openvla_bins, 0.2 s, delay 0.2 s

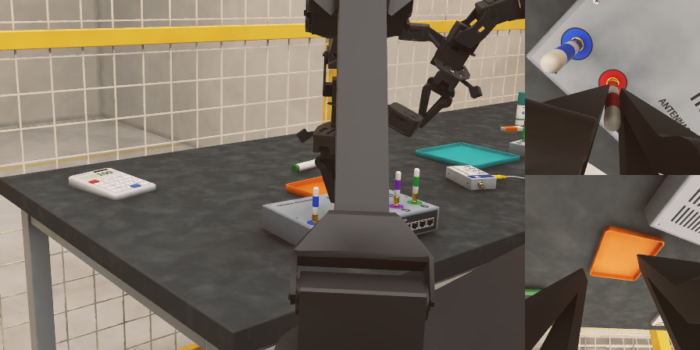R 278 -100 1216, -43 80 41, -31 29 -90, 36. L 111 29 1031, -2 97 25, 39 -22 89, 8. Camera 376, 2 -97 -26

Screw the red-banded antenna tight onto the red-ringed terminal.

128 128 128 128 128 128 137 128 128 128 129 90 118 72
